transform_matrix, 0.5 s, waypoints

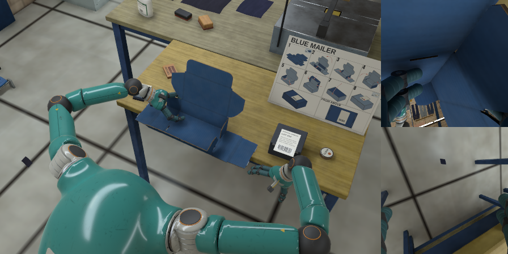R 489 -331 773, 6 39 -92, 15 91 40, 126, tips 0 -79 143, 12 78 145, -12 77 144. L 608 116 836, 38 -77 -52, 92 25 30, 58, tips 0 38 145, 12 -37 146, -12 -37 146. Base. Camera -269 -467 1976, 55 34 -77, 52 -86 -1
right matrix: -0.987 0.147 0.064 0.489 0.160 0.906 0.391 -0.331 -0.001 0.396 -0.918 0.773; gripper: 0.126; thumb: 0.000 -0.079 0.143; index: 0.012 0.078 0.145; middle: -0.012 0.077 0.144
left matrix: 0.106 0.920 0.377 0.608 0.592 0.246 -0.768 0.116 -0.799 0.304 -0.519 0.836; gripper: 0.058; thumb: 0.000 0.038 0.145; index: 0.012 -0.037 0.146; middle: -0.012 -0.037 0.146
base: 0.000 0.000 0.000

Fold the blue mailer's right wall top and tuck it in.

right matrix: -0.983 0.162 0.083 0.485 0.181 0.867 0.464 -0.294 0.003 0.471 -0.882 0.731; thumb: 0.000 -0.079 0.144; middle: -0.012 0.078 0.144
left matrix: 0.110 0.918 0.380 0.608 0.609 0.240 -0.756 0.118 -0.786 0.315 -0.533 0.825; thumb: 0.000 0.036 0.145; index: 0.012 -0.039 0.147
